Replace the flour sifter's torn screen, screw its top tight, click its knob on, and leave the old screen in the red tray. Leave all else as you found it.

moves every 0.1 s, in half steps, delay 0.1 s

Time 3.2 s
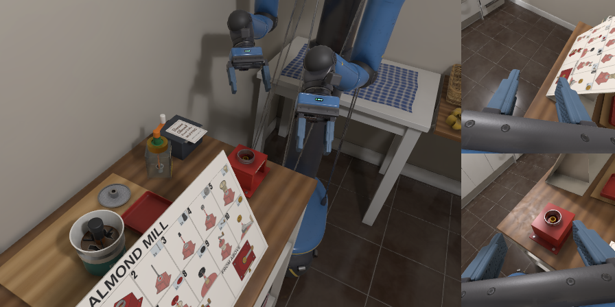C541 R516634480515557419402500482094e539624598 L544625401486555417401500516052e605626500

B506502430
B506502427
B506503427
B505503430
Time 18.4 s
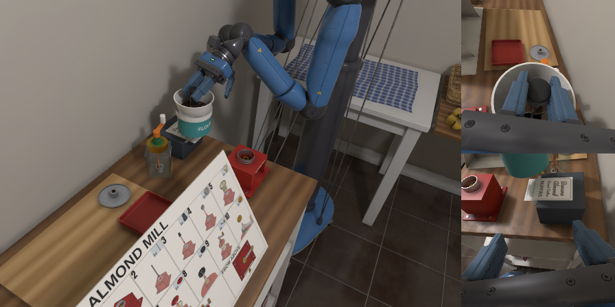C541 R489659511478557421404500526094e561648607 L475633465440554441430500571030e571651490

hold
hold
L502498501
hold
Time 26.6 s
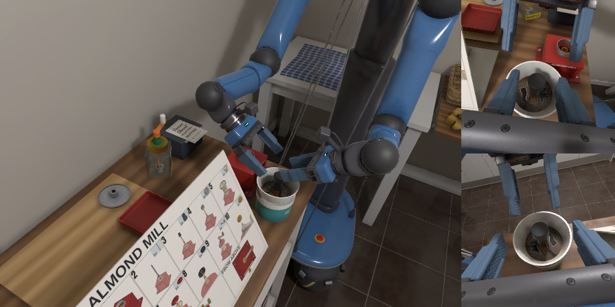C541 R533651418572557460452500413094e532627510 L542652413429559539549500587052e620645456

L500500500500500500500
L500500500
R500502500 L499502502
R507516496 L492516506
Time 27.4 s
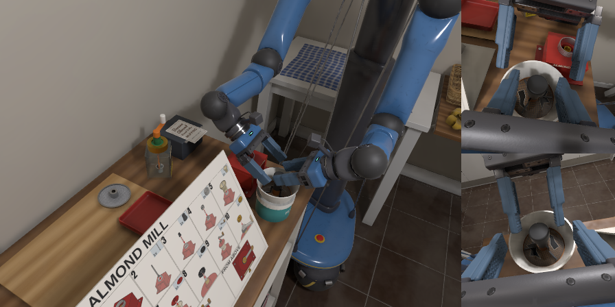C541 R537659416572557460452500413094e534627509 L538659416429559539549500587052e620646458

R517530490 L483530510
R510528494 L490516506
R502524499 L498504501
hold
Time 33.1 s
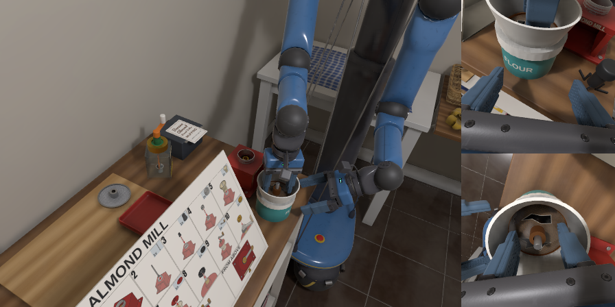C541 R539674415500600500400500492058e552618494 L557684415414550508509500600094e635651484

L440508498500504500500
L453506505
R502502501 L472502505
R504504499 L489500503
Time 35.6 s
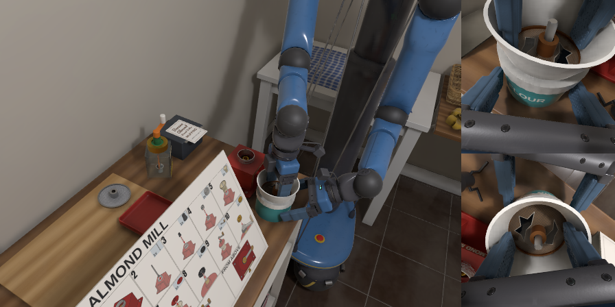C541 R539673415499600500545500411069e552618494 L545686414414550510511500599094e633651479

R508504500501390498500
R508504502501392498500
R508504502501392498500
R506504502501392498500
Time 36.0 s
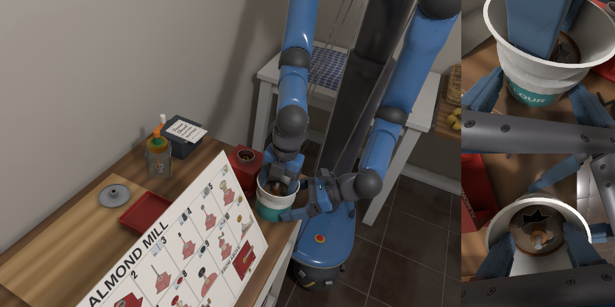C541 R539673415499600500596501472069e552618494 L545686415414550510512500599094e633651479

R506504502501390498500
R506504502501390498500
R506504502500392500500
R506504502500392500500
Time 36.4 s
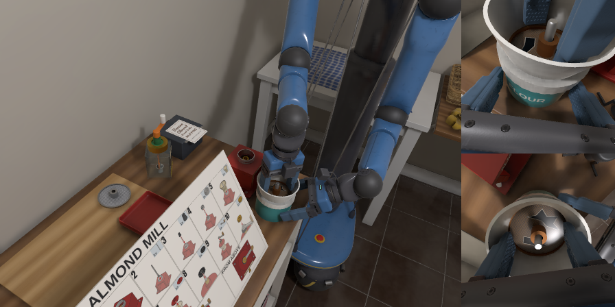C541 R539673415499600500586501552069e552618494 L545686415414550510512501599094e633651479

R506504502501392498500
R506504502501392498500
R506504502501392498500
R506504502500392500500
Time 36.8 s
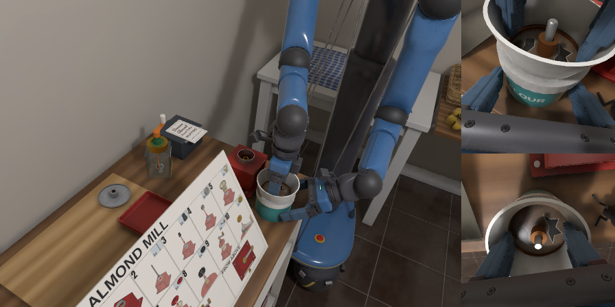C541 R539673415500600500521500598069e552618494 L545686415414550510512500599094e633651479

R506504502500392500500
R506504502501392498500
R506504502501392498500
R506504502501402498500
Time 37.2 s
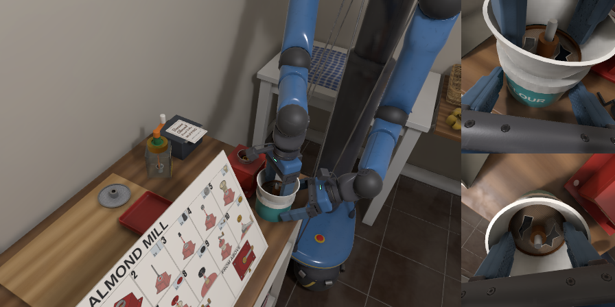C541 R539673415499600500443500582069e552618494 L545686415414550510512500599094e633651479

R506504502501416498500
R504500501499434498500 L498500501
R502498501499452498490 L500500500
R502498501500474500490
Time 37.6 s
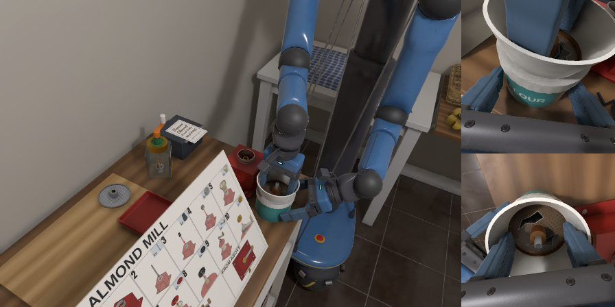C541 R539673415500600500410500543069e552618494 L545686415414550510512500599094e633651479

R502498501500490500490
R502500501501498498490
R500500500500504500497
R500500500498520499500
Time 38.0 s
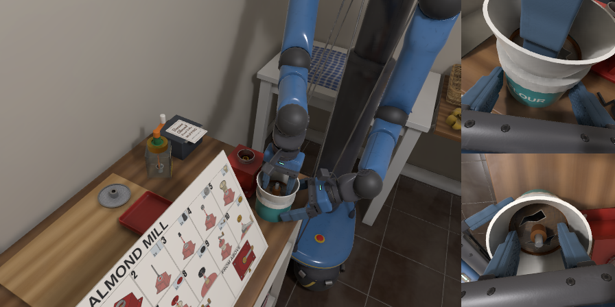C541 R539673415500600500409500541054e552618494 L544686414414550510512500599094e633651479

R499500502500540500500
R499498502500562500500
R500498500500582500500
R500500500500598500500
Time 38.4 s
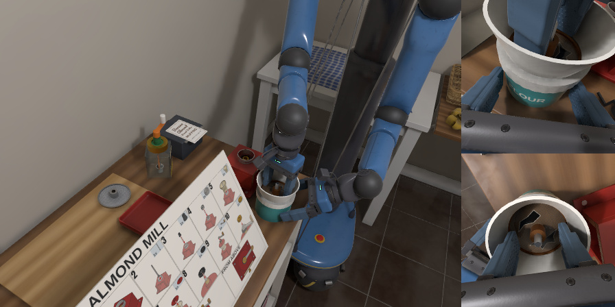C541 R539673415500600500436500577056e552618494 L544686414414550510512500599094e633651479

R500500500500608500500
R500500500500610500500
R500500500500612500500
R500500500500612500500
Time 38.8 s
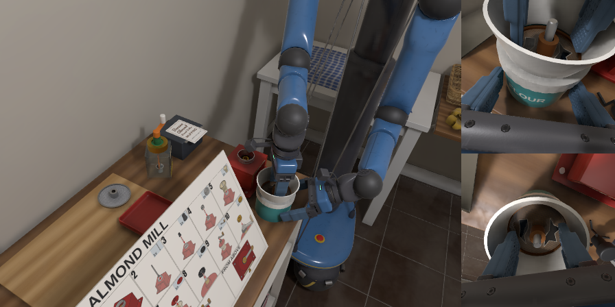C541 R539673415500600500515500599056e552618494 L544686414414550510512500599094e633651479

R500500500500610500500
R500498500500610500500
R502498501500612500500
R502500501500612500500
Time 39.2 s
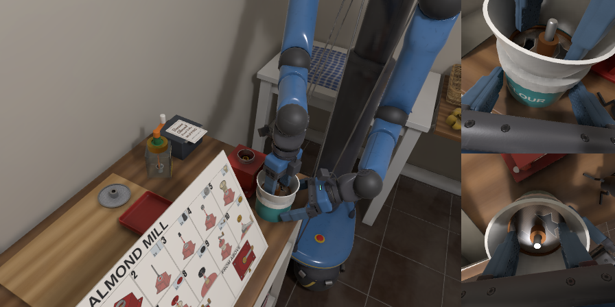C541 R539673415500600500585500553056e552618494 L544686414414550510512500599094e633651479

R500500500500610500500
R500500500498610499500
R499500502498612499500
R499500502501612498500
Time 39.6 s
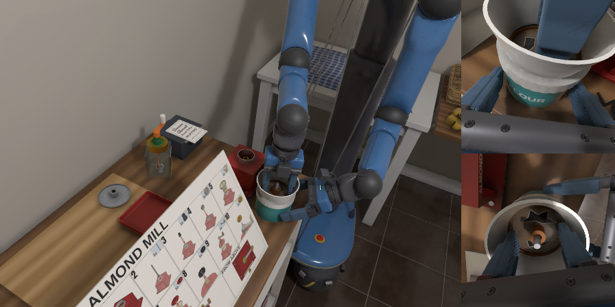C541 R539673415500600499596500470056e552619495 L544686414414550510512500599094e633651479

R500498500501612498500
R500498500500612500500
R500500500500610500500
R500500500500602500500
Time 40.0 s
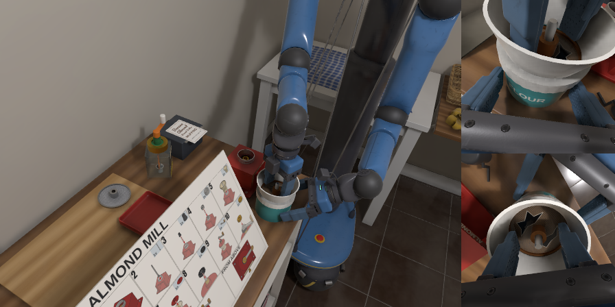C541 R539673415500600500540500408056e552618494 L545686414414550510512500599094e633651479

R500498500500590500500
R502498501500570500500
R502500501500550500500
R500500500500528500500
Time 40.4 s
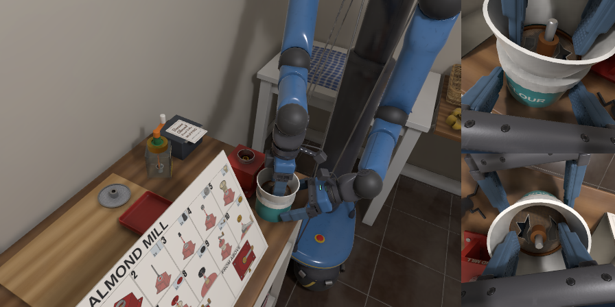C541 R539673415500600500486500401056e552618494 L545686414414550510512500599094e633651479

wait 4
L502500501
hold
hold
R500500500500496500525
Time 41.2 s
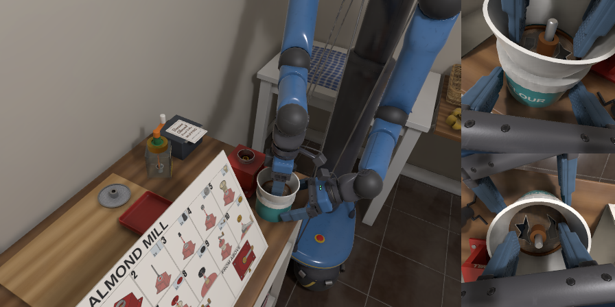C541 R539673415500600500482500402056e552618494 L545686414414550510512500599094e633651479

R500500500500492500500
R500500500500490500500
R500500500500490500500 L500500500
R502500501500490500500 L498502499
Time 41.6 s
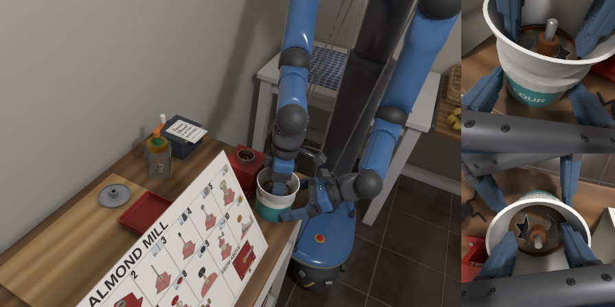C541 R539673415500600500489500401067e552618494 L545686415414550510512500599094e633651479

R502502501500486500500 L496502501
R504502501500472500500
R504504499501458498500
R504504499501438498500
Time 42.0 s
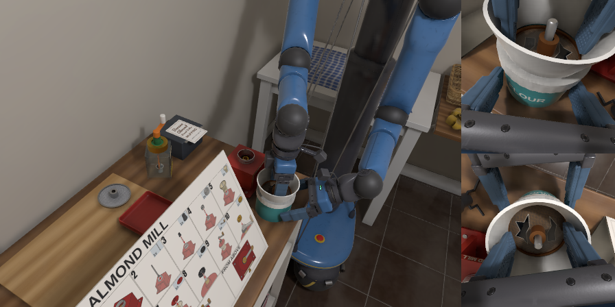C541 R539673415500600500509500400069e552618494 L545686415414550510512500599094e633651479

R506504500500418500500
R504504499500404500500
R504504499501394498500 L494502500
R504504499501388498500
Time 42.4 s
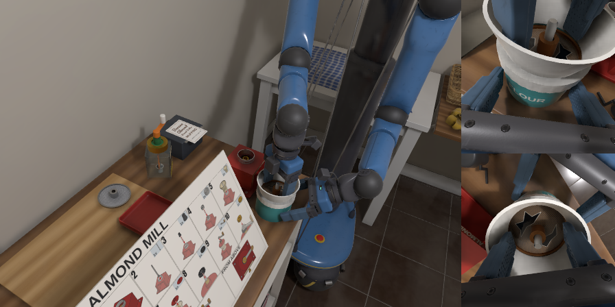C541 R539673415500600500571500430069e552618494 L545686415414550510511500599094e633651479

R504504499500388500500
R506504500500390500500
R506504500500388500500
R504504499500388500500
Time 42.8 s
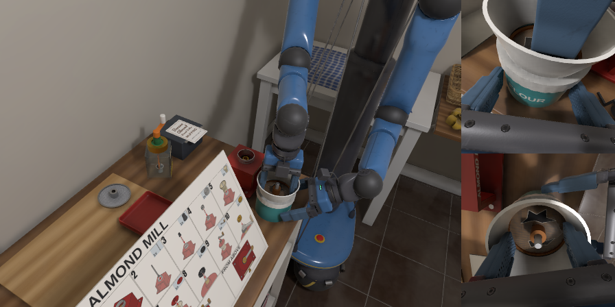C541 R539673415500600500600500507069e552618494 L545686414414550510511500599094e633651479

R504504499500388500500
R504504499500388500500
R506504500500388500500
R506504500500388500500
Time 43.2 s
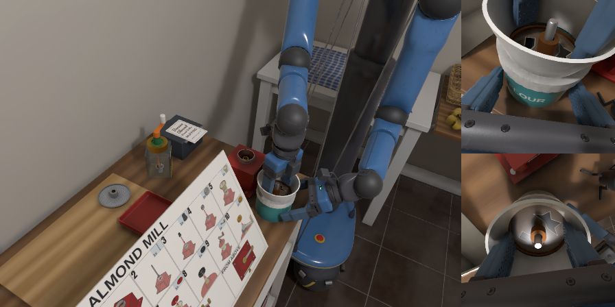C541 R539672415500600500561500579069e552618494 L545686414414550510511500599094e633651479

R506504500501388498500
R506504500501388498500
R506504500498390499500
R506504500498390499500
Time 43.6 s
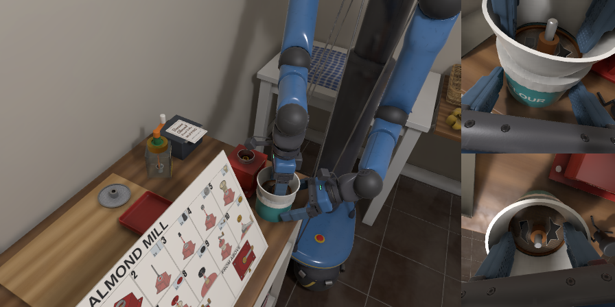C541 R539672415500600500481500598069e552618494 L545686415414550510512500599094e633651479

R506504500500390500500
R506504500501400498500
R504504501501414498500
R504504501499434498500 L496502501
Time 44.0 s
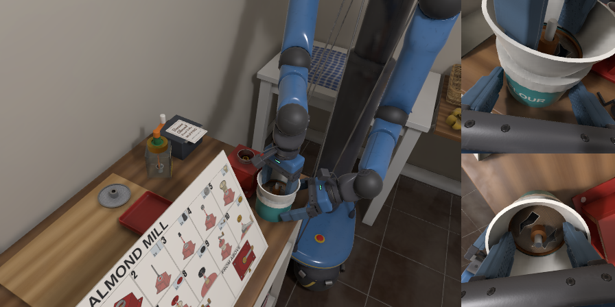C541 R539672415500600500419500559069e552618494 L545686415414550510512500599094e633651479

R502502501499454498500 L500502500
R502502501500474500500 L506500500
R500500500 L513500499
R500494500 L517500499
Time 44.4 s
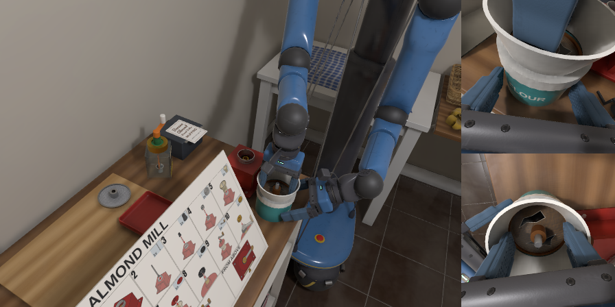C541 R539672415500600500408500540069e552618494 L546686415414550510512500599094e633651479

R499486502 L516500496
R499482502 L511500497
R500480500 L506498500
L504498501
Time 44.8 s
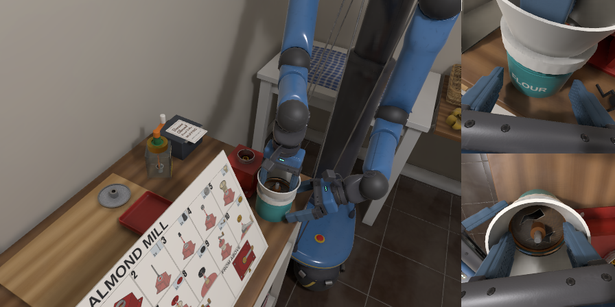C541 R539669415500600500408500540069e552618494 L549686414414550510512500599094e633651480

hold
hold
R500498500
L500500500
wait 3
R502498501
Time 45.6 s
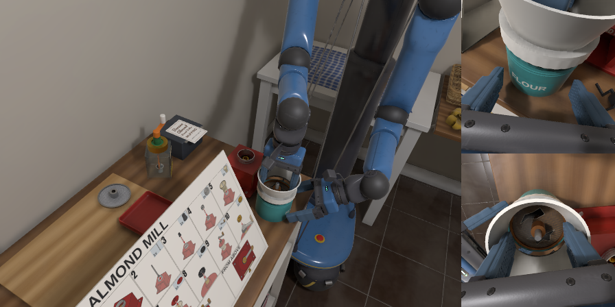C541 R539668415500600500408500540069e552618494 L549686414414550510512500599094e634651480

hold
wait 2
R499472502 L526492497
R498444506498502501500 L549480495500502500460
R497434518488504505500 L536464498499502498460
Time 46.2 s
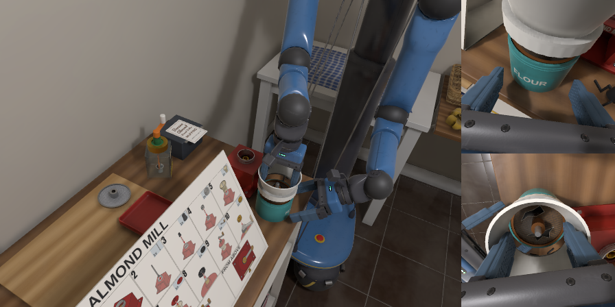C541 R539662415499600499409500540069e552618494 L554684413414550511512500599094e634651481

R497440534479508509500 L513452499499502496460
R493444546473512513500 L493444502499504496500
R491450556468514518500 L472438505500506494500
R491456562463514521500 L457436505500506494464
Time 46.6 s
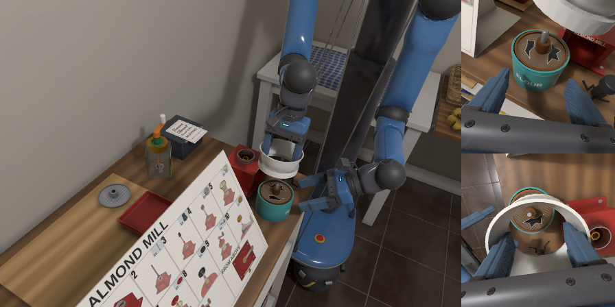C541 R537649425489597479412500548069e555631507 L553672413416553513515500599064e633651479

R489454570460516524500 L453442503500506494500
R487446577457518527500 L457456505500506494500
R490448572462518525500 L472476505499504496500
R491460554472514519500 L489490503
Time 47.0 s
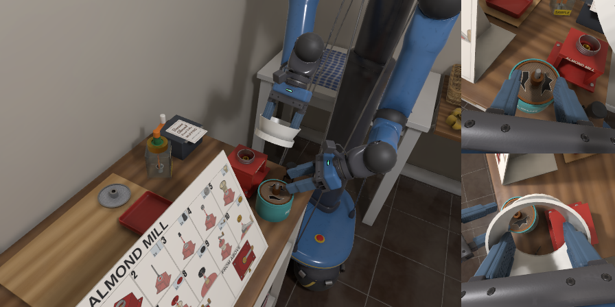C541 R535638441468582453419501558069e560643527 L544663414420557516519500598043e629650473

R495478532484508514500
R497492512
hold
hold
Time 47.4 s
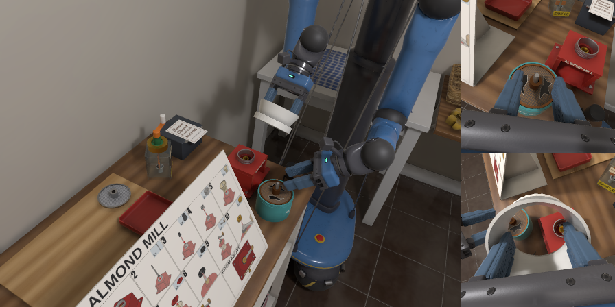C541 R534635445461577449421500561069e561645533 L544662414419557516519500598043e629650472

hold
hold
hold
R501500502
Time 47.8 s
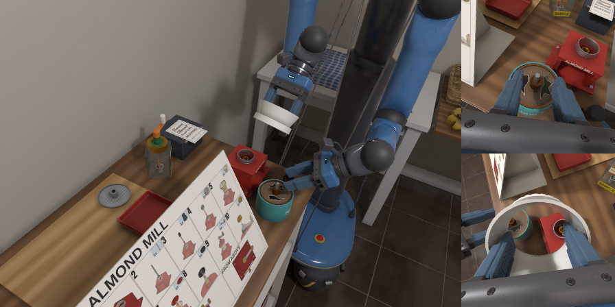C541 R534635445461577449421500561069e561645533 L544662414419557516519500598043e629650472

R502500501
hold
hold
hold
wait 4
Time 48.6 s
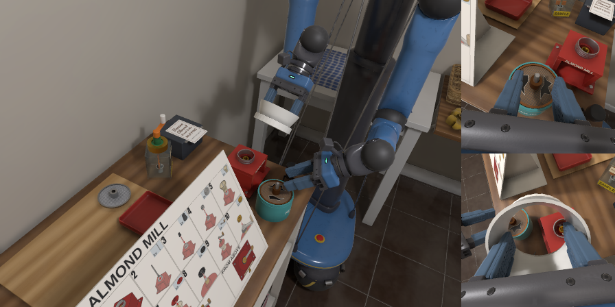C541 R535636445461577449421500561069e561645533 L544662414419557516519500598043e629650472

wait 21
L489514501
L480526505
L476530506
L476532506
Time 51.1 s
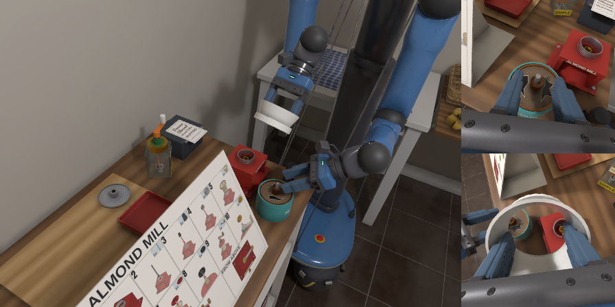C541 R535636445461577449421500561069e561645533 L541666415419557516519500598043e629650473

L480530505
L482524503
L491512504
L498504501
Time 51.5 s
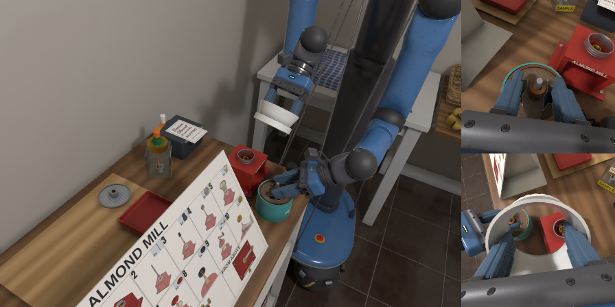C541 R534636445461577449421500561069e561645533 L537672416419557516519500598043e628650472

hold
L500498500498500499460
L500498500500500500460
L502500501500500500460
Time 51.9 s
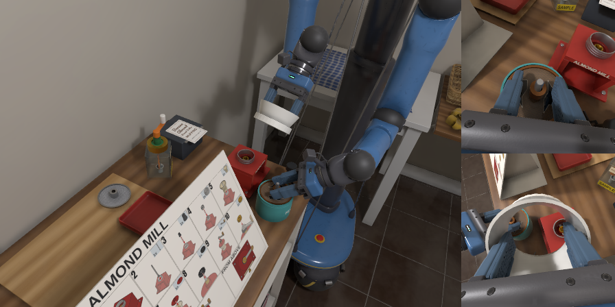C541 R535636445461577449421500561069e561645533 L536672416419557515519501598043e628650472

L502500501
hold
L499498502500500500469
hold
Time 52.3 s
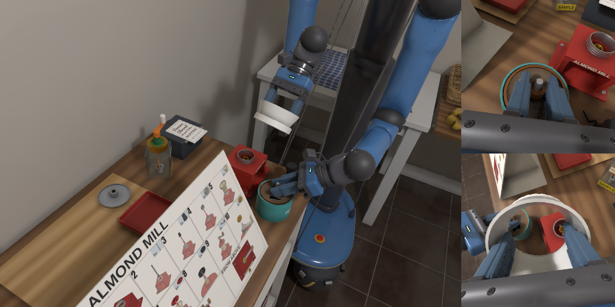C541 R535636445461577449421500561069e561645533 L537673416419557515519501598021e628650473

L500500500
hold
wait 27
L500472500
L500444500
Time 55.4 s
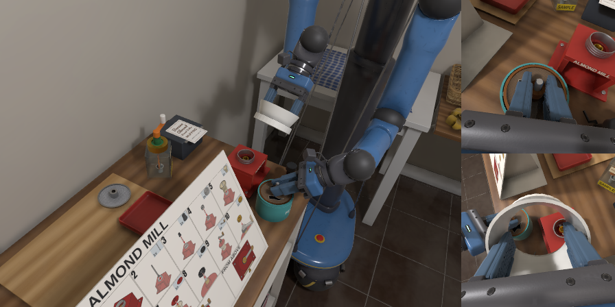C541 R534636445461577449421500561069e561645533 L537672416420557515519500598021e628650472

L505432504
L514434510500498500500
L537456525500494500500
L560482538502490501500
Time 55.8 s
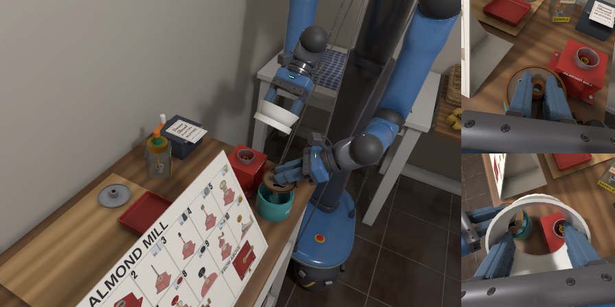C541 R534636445461577449421500561069e561645533 L539658417419558514517501598021e629650474

L560494538502490501500
L545498531500492500500
L524500517
hold
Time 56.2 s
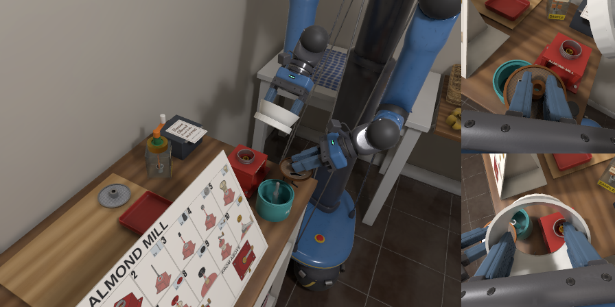C541 R535635445461577449421500561069e561645533 L551657425419558508510500599021e636651485

L499500498500500500500
hold
hold
hold
